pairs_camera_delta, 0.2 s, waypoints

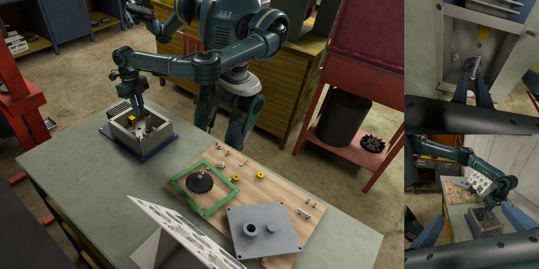R -236 -444 1122, 40 80 -45, -76 2 -65, 110. L -241 -94 1045, 13 84 53, 64 -48 60, 15. Base. Camera 800, 3 -73 -69

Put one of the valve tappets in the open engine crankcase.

R: rotation rx=+0.0 ry=+0.0 rz=+0.0 | L: position x=-2 y=+33 z=+31 rotation rx=+2.3 ry=+0.5 rz=-1.1 grip=-2 | base forward=+0 left=+0 turn_left=+0.0
